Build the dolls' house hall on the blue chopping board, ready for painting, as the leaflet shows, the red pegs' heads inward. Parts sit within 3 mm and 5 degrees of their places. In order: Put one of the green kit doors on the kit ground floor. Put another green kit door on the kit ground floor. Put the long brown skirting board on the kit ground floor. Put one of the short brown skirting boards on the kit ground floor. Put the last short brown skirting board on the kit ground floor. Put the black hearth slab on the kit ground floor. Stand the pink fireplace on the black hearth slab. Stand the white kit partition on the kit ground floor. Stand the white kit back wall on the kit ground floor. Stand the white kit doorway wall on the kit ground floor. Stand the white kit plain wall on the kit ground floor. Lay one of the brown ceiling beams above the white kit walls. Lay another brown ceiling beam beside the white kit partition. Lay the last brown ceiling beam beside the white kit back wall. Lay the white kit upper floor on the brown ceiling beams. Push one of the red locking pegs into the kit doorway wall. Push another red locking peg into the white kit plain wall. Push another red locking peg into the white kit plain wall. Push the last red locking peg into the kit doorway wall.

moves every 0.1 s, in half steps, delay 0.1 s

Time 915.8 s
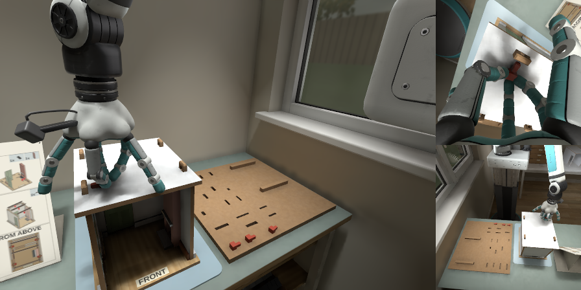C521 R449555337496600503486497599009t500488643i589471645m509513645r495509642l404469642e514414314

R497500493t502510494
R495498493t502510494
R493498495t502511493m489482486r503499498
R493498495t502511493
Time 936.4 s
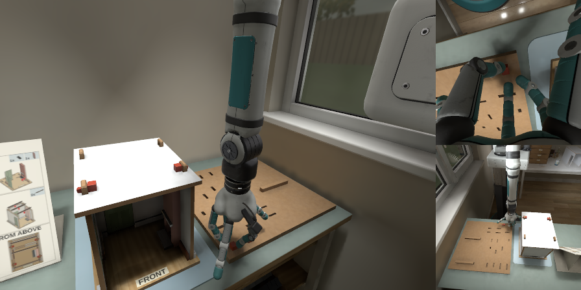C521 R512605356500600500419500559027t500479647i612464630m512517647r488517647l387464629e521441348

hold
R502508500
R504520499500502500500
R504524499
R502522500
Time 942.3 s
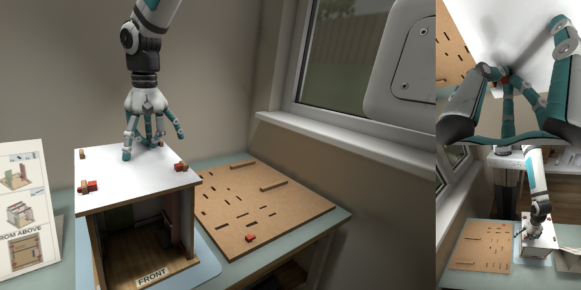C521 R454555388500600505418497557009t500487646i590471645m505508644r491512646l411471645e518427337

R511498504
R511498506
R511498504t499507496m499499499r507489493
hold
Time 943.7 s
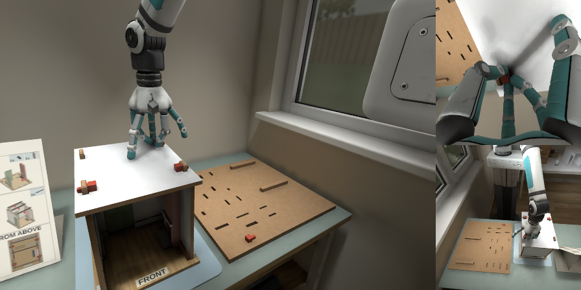C521 R457554389500600505418497557013t500485647i590471645m506509644r490514647l411471645e519426338

Rr498502500
hold
Rt500499501i507498497m501502501r500500501l493498497
Rt500499501i512496493m502503502l487496493
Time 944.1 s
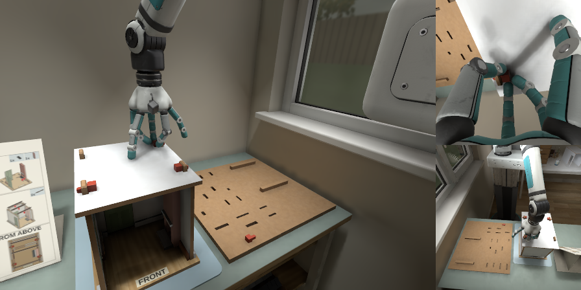C521 R457554389500600505418497557020t500481646i590471644m509512644r488517646l411471645e519426338

R504494499t500498500i516494490m503504502r500501500l487496492
R504480499t500498500i515495489m503504502l487496491
R504462499500498500500i511496492l489496492
R508450499500494500500i507498495l492497493
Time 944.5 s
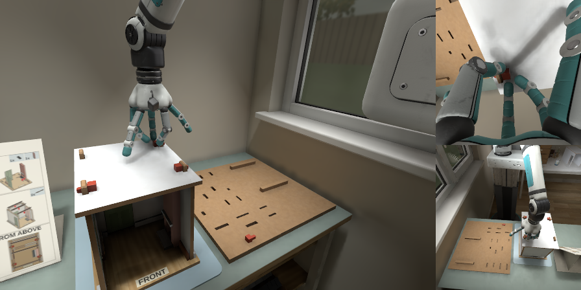C521 R457552389500600505418497557025t500479646i607465634m511516646r488517646l395466636e520425338

R516450499500490500500i504499497l495498495
R540470501500474500500
R564494503498458498500l498499498
R589520503498440498500l498499498
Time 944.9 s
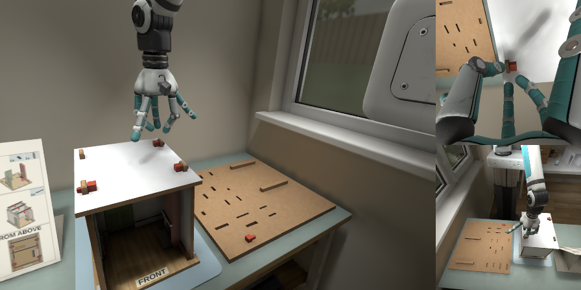C521 R465544389500600505408498540027t500478646i613464630m512517646r488518646l392465633e525416337

R607538502498426498500
R612548497499418496500l496499496
R607548490499416496500
R599548480499414496500l497499498
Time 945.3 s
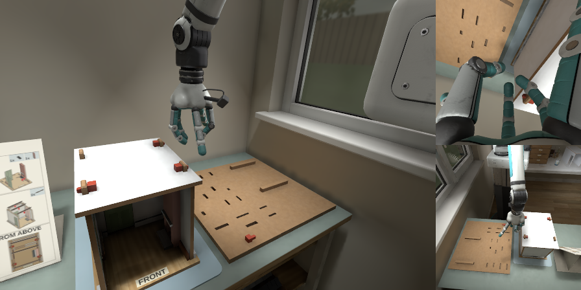C521 R485553389500600503401500490027t500478646i613464629m512517646r488518646l392465633e531412340

R590544473498414498500
R581540463498414498500l496499496
R575536454498416498500
R566536446500416498500
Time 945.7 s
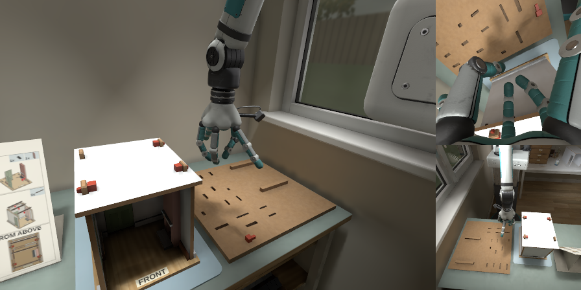C521 R503563383499600502427501432027t500478646i613464629m512517646r488518646l389464631e536411343

R561538441500414498500
R557548439498416498500
R555564442498422500500
R547588451498434500500
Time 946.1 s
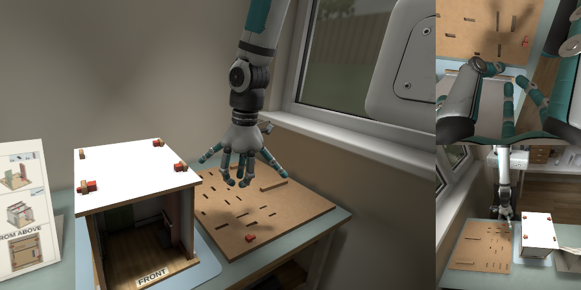C521 R516573370500600501481501402027t500478646i613464629m512517646r488518646l387464629e537412345

R537608462498446500500
R524610476500464500500
R512600488500482500500
R507574493
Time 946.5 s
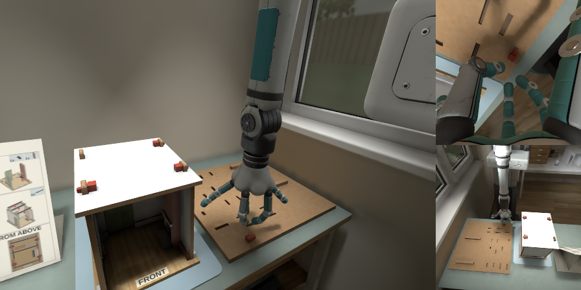C521 R523598363500600500517500401027t500478646i613464629m512517646r488518646l387464629e531434354

R505548497
R502522500
hold
hold
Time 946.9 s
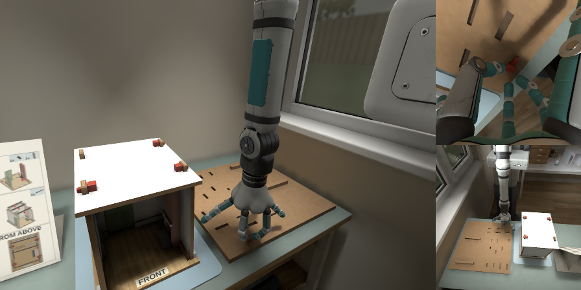C521 R523605363500600500517500401027t500478646i613464629m512517646r488518646l387464629e529441356

hold
R502508500
R504518501500502500500
R504524499
R502522498
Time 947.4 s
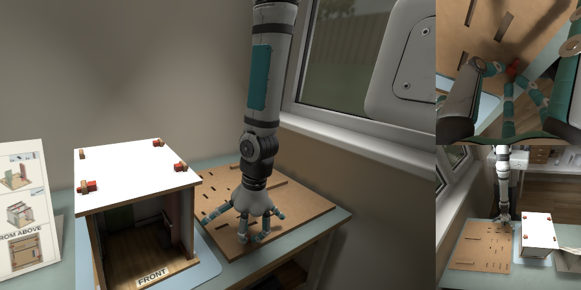C521 R523608363500600500516500401027t500478646i613464629m512517646r488518646l387464629e529443356

R502512498
hold
hold
Rt500503500m498498500r501497500
Rt500505500m498497500r502496500
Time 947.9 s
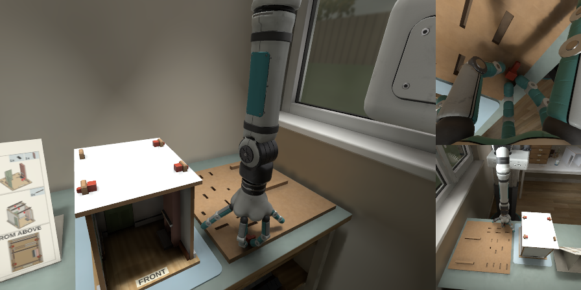C521 R523610363500600500516500401027t500478646i613464629m512517646r488518646l387464629e529446357

Rm497496500
Rt500505500m497496500r503496500
Rt500504500m498496500r503496500
Rt500507497i499500500m497495497r504495497l501500501
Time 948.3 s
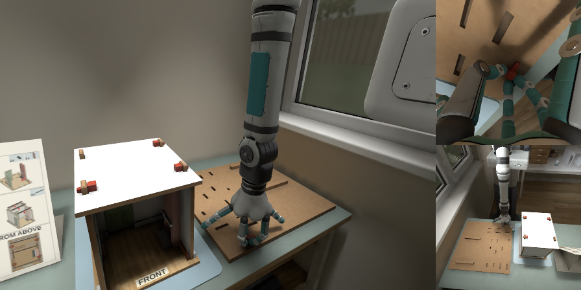C521 R523610363500600500516500401015t500485647i613464629m509513647r491513647l387464629e529446357

Rt500515491i497501503m492489492r508489492l505501504
Rt500519487i494502505m489485488r509487489l506502505
Rt500515490i494502505m491486490r506492494l506502505
Rt500512493i494502505m492486491r505497497l506502505
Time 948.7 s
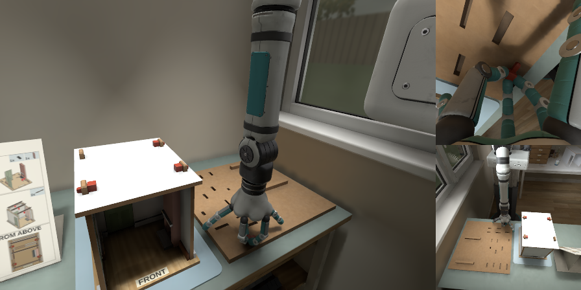C521 R523610363500600500516500401008t500488645i608465633m508513646r494506642l392465633e529446357

Rt500509495i494502505m494487493r504500499l506502505
Ri494502504l506502504
Ri494502504r505499499l506502504
R502490498i494502504r504500499l506502504
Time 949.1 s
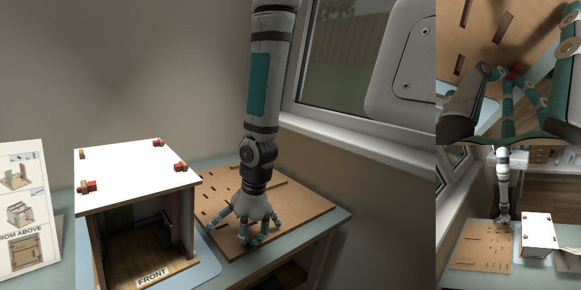C521 R523610363500600500516500401009t500488645i600468639m509513647r494507643l400467639e529446357

R502476498t500509495i493502504l507502504
R502454500t500508496r504500499l507502504
R502430500m493488492l506502503
R502406498i496501502r504501499l505502502
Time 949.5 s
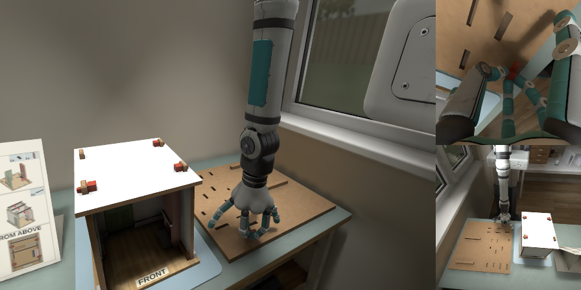C521 R523601363500600500516500401009t500487645i594470643m509513647r494508644l408470644e530437355

R498384500500502500500
R492372499500508500500t500509495i497501501m492487492r504500499
R486368498500516500500t500510494i498501501m492486491r505499498
R474372498500530500500r505498498
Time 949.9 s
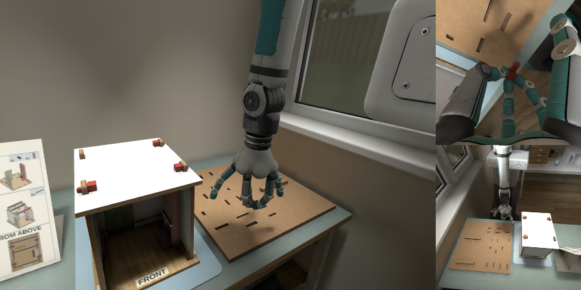C521 R521574363500600501510501400009t500488645i590471645m509513647r495508644l411471645e537412345

R460378497500544500500r505499498
R446396497498556502500i499500500m491486491
R436418497498566502500
R427442498500574502500
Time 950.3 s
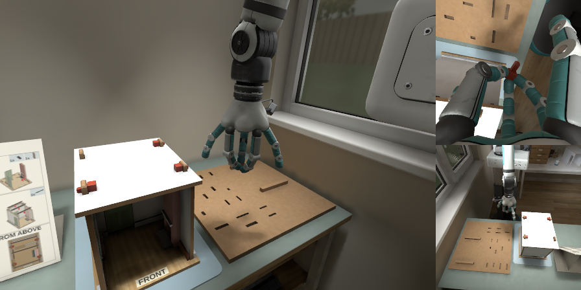C521 R510552362499600501470500405009t500488645i589471645m510513647r495508644l411471645e541397331

R421460497500580502500
R421474497498582502500t501509495
R421482499498584502500
R421486499500584502500
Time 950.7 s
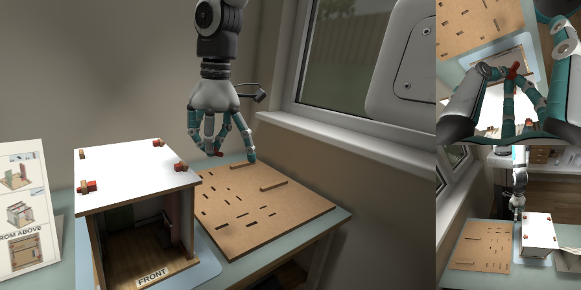C521 R492546362499600501420500440009t500488645i589471645m510513647r495508644l411471645e537398326

R419488500499584504500t501509495m491486490r504500499
R418490502499584504500
R418490506499582504500
R417490508499582504500
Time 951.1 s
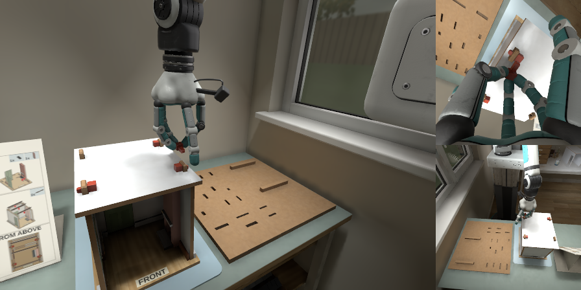C521 R473544362498600502400498498009t500487645i589471645m509512646r495508644l411471645e529402325

R415490510499584504500
R414492514497584504500t501508495m490486490
R414494518497584504500
R413496520499584504500
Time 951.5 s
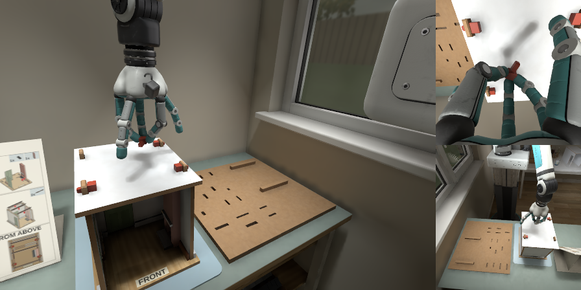C521 R456542365497600502414497551010t500487645i589471645m509512646r495509644l411471645e523408325

R413498520499582504500
R420504519497578504500t501509495m490485489
R428512516497570504500t501510495r504499498
R441524514499558504500t501510495
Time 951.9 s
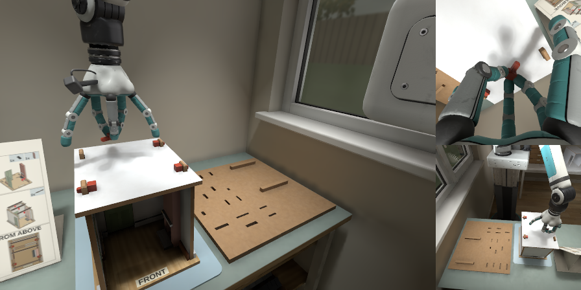C521 R436544370497600502464497593009t500487645i589471645m509512646r495508644l411471645e513425327

R456534511501544504500t501510494m489485489
R475538506499528504500t501510494m490485489
R491536503500512502500t501509495m490486490r503500499
R502526500t501507496m491487491r502501500
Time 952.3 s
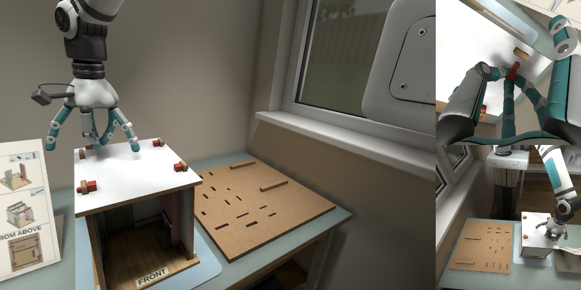C521 R428551371496600502486498599009t500487646i589471645m509512646r495509644l411471645e509435328

Rt501505498m491488492r501503501
R502500498t501505497m491487491
Rt501505497m492488492r501501500
Rt501506496
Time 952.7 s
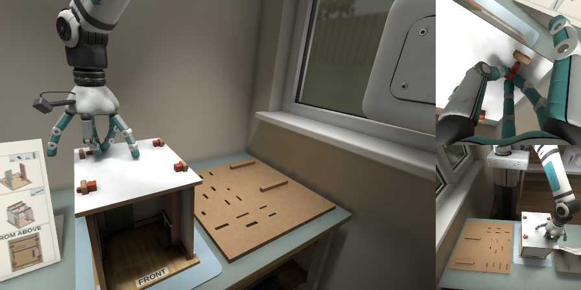C521 R428554371496600502486497599011t500486646i589471645m508512646r494511645l411471645e508438329

R504498501500496500500
R504500501500490500500t501508496r503499499
R502502500500488502500t501509495m493488492r503498498
R498504498500488502500t501510495r504497498
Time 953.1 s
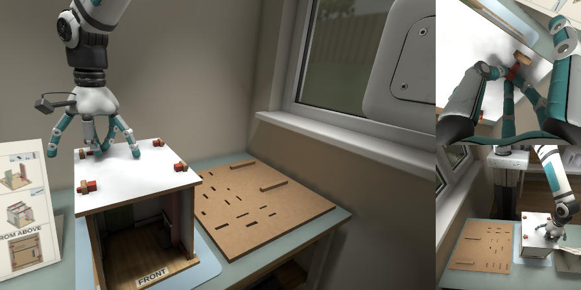C521 R428554371496600502481497598011t500486646i589471645m508512646r494510645l411471645e508438329

R496502497500490500500t501509495
R495500495t501509495r503498498
R493500493t501510494m493487491r504497497
R493498493t501511494
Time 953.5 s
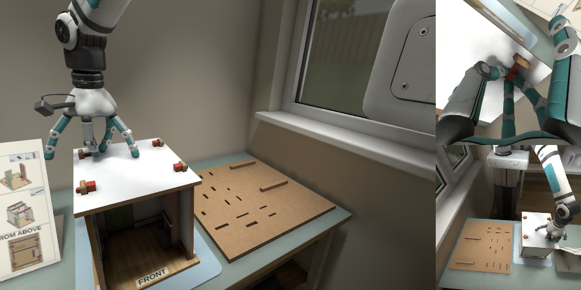C521 R427555371496600502476497597010t500486646i589471645m508512646r494510645l411471645e508440329

R493498493t501512493m492486490r505496496
R493498493t501512493m492485490r505495496
R493498493t501513493
R493498493t501511494m492486491r504497498
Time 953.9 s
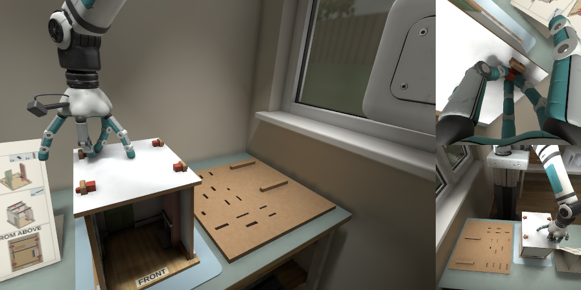C521 R425555370496600502476497597010t500486646i589471645m508511646r494509644l411471645e507441328

R497498495t501509495m493488492r502499499l501500501
Rt501510494m493487491r503498498
R502498498t501508496m493488492r502499499
Rt501510495m493487492r503498498
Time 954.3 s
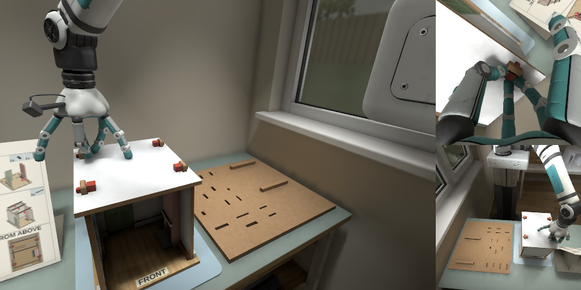C521 R424555369496600502476497597010t500486646i589471645m508512646r494509644l411471645e506442328

Rt501510495
Rt501505497m496493496r501499499l501500500
Rt500500499m500499500r500501500l499500500
R502496498t500499500m500501500l499500500
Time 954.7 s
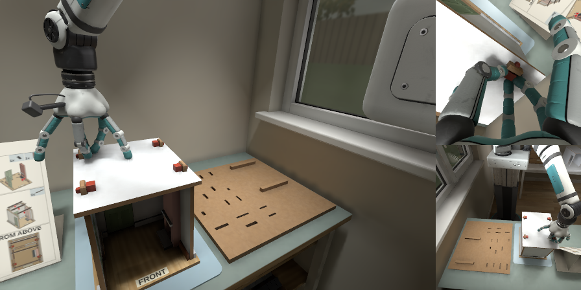C521 R424555369496600502476497597011t500485646i589471645m508512646r494509645l411471645e506442328

Rr500501500l501500500
R504494499t500499500m500500499r499501500l501500500
Rm501500499r499501500
Rt500496499m502502499r498503500
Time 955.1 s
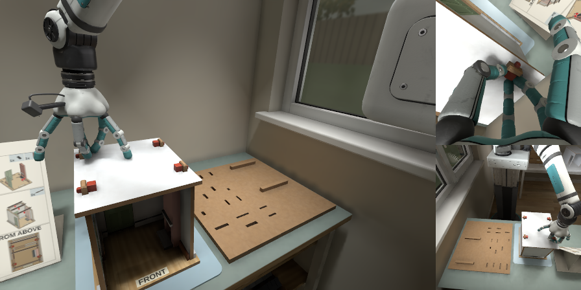C521 R424554369496600502476497597014t500484646i589471645m509514646r493511645l411471645e506441328

hold
Rt500498500i504499498r498503500l496498498
Rt500499501i514496492m501501501r497503501l488496493
Rt500499501i516495491m501501501r497503502l487496492
